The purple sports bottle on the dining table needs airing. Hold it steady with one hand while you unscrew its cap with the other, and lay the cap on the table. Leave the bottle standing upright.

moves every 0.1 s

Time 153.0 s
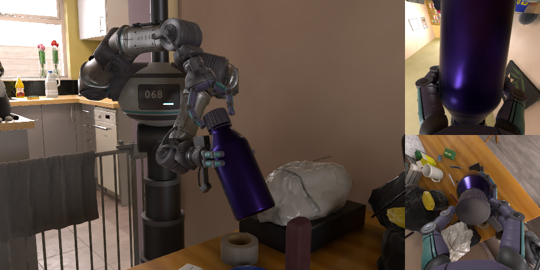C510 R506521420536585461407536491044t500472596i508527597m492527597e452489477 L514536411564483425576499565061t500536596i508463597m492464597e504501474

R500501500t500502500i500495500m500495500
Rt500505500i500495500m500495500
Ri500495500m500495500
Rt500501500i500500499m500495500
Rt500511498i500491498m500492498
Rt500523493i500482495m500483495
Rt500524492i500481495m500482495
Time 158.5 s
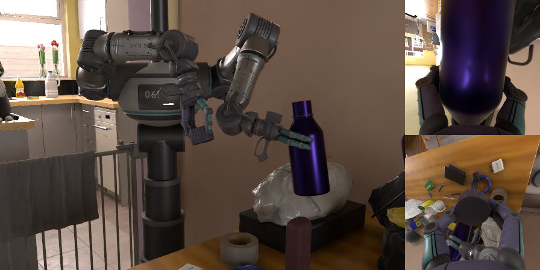C510 R499531431524594474446535577035t500476596i508523597m492522597e442490472 L557536441591524466533509594062t500537596i508463597m492464597e533480481

R492548518507498508500e494520493 L543510520505483508500e528503510
R493550520507497508500 L540513516504484506500
R493551522507497508500 L537516512503486505500
R493550523507498508500 L532521509503487504500
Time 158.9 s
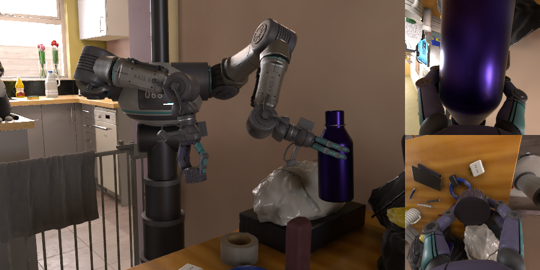C510 R496553440513598485440520578035t500476596i508523597m492522597e441499470 L574543447593534488511505599061t500537596i508463597m492464597e543483484

R494550523507498507500 L528526508503489504500
R495551521507498506500 L524531507503491503500
R495551519506498506500 L521534506502492502500
R496552516505498505500e509535505 L517538504501493502500e505535494
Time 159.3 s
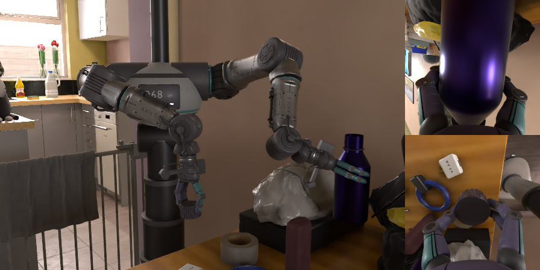C510 R493576449504600495437507577035t500476596i508523597m492522597e444509470 L584557450592538503497502600061t500537596i508463597m492464597e547493482

R497552512504499504500e511538508 L513541503501495501500e503539494
R498548509503499503500e513536511 L509541503501497501500
R499542505502499502500 L506537502501498501500
R499534503 L503531501
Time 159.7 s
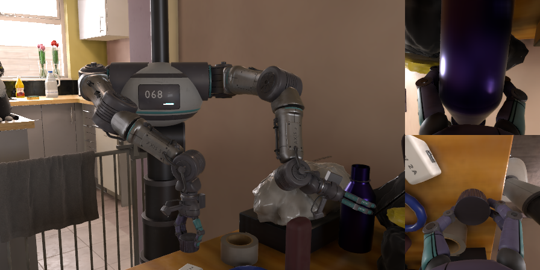C510 R493596452501600500436501576035t500476596i508523597m492522597e449524475 L588574451592539508492500600061t500537596i508463597m492464597e546510480

R499525501500500501500 L501524500
R500516500 L501515500
R500509500t500523492i500480495m500481494 L500508500t500475497i500521498m500521498
R500504500t500508498i500493499m500493499 L500503501t500491500i500507500m500507500
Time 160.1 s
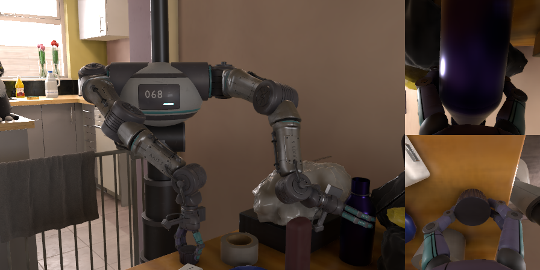C510 R493601452500600499436500576036t500476595i508524597m492522597e453531479 L588580451592539507492500600062t500537596i508462597m492463597e544517479

Rt500499500i500500501m500500501 Lt500501500i500500501m500500501
Ri500501500m500501500 Li500500501m500500501
hold
Rt500499500i500500499m500500499 L500500500i500502500m500502500
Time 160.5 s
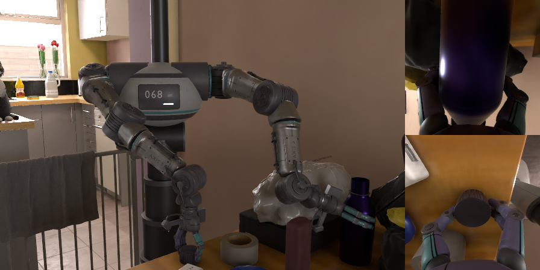C510 R493602452500600500436500576040t500474595i508526597m492524597e453531480 L588580451592539507492500600066t500539596i508461597m492461597e544518479

Rt500499500i500501500m500501500 Lt500495501m500503500
Rt500499500 Lt500489501i500506501m500506501
Rt500499500 Lt500484500i500510501m500510501
Rm500501500 Lt500485500i500512501m500512501
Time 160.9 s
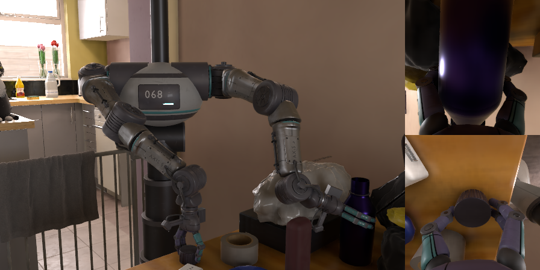C510 R493602452500600500436500576042t500473595i508527597m492525597e453531480 L588580451592539507492500600063t500536596i508461597m492462597e544518479

Rt500500501i500499500m500501500 Lt500485500i500513501m500513501
Lt500486500
Lt500487500i500512501m500512501
Li500511501m500511501
hold
R500499500t500498500i500502500m500502500 L500499500t500491500i500508501m500508501
R500495500t500495500i500505500m500506500 L499495500t500497500i500503500m500503500
R499491501t500492500i500509500m500509500 L498490500t500501500i500499500m500499500
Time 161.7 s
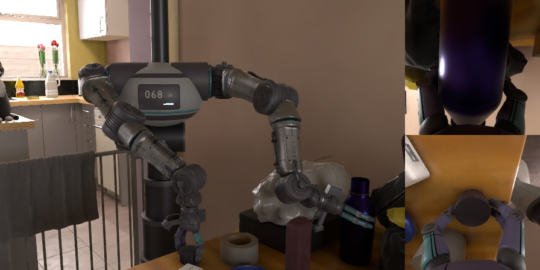C510 R493601452500600500436500576046t500471596i508528597m492528597e453531479 L588580451592540507492500600064t500537596i508461597m492462597e544517479

R499486501t500490500i500511500m500511500 L497484500
R498481501t500491500i500510500m500509500 L495479500i500499500m500499500
R498480502497500497500 L492477499t500500501i500499500
R497480503494500494500 L490477499t500502500i500497500m500497500
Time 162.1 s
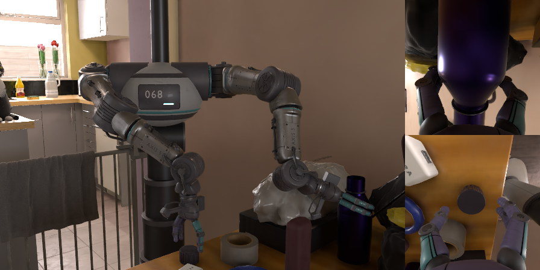C510 R492594452501600498436503576067t500461597i508539597m492539597e448523474 L586572451592539507492500600066t500538596i508459597m492461597e545509479

R496480504491500491500e477476485 L488477499t500508500i500494500m500494500e502479502
R495480505489500490500e477475488 L486476499t500509500i500494500m500493500
R494480507488500488500e479472491 L483476499
R493480508488500488500e481476493 L480476499
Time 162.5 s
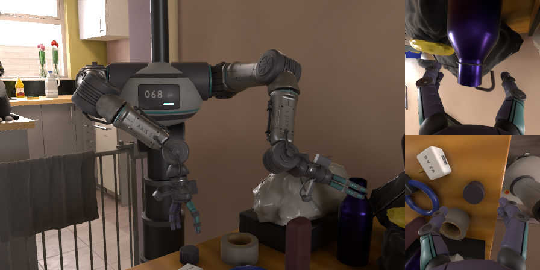C510 R490585454516597482438524574069t500460597i508540597m492540597e439512469 L580562450592540507492500600082t500547596i508453597m492453597e545499480

R493482509489500489500 L480478498t500501500
R494484508490500491500 L481481498
R495487507492500492500 L483484498
R496490506493500493500 L486487499
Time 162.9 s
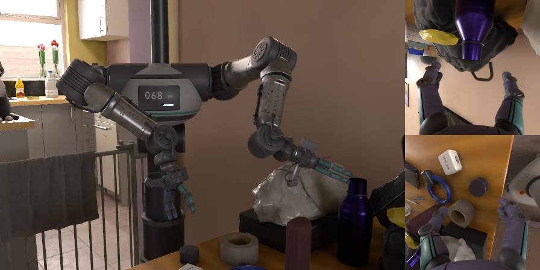C510 R488579457528591469442542570069t500460597i508540597m492540597e431506467 L572554450592539507492500600083t500548596i508453597m492453597e542493480

R498494503 L492492500
hold
L500500500
hold
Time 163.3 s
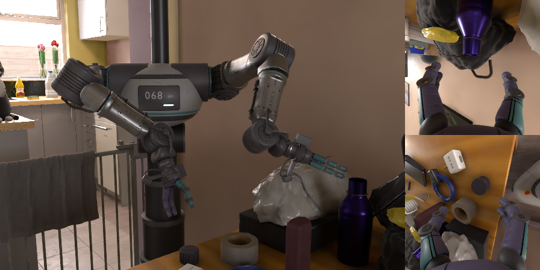C510 R488577458532588464444548567069t500460597i508540597m492540597e430506467 L570551450592539508492500600083t500548596i508453597m492453597e541491480

hold
hold
hold
hold
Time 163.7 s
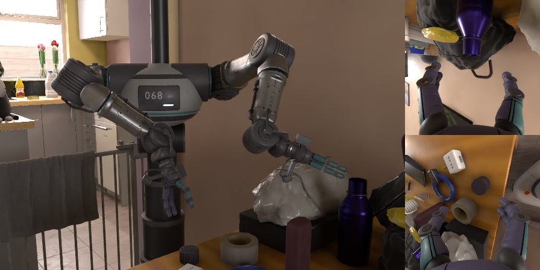C510 R488577458532588465444548567069t500460597i508540597m492540597e430506467 L570551450592539508492500600083t500548596i508453597m492453597e541491480

hold
hold
hold
hold
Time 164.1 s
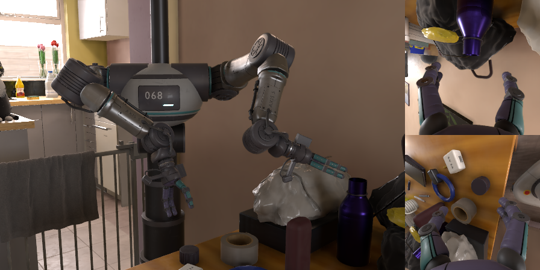C510 R488577458532588465444548567069t500460597i508540597m492540597e430506467 L570551450592539508492500600083t500548596i508453597m492453597e541491480

done
